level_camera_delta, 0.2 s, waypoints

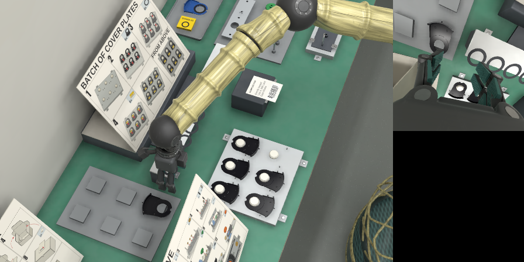R -133 1605 880, 0 100 -1, 32 1 95, 73. Base. Camera 1716, -3 84 54, 100 4 0

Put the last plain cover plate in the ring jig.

R465528446500498501500 B500500499
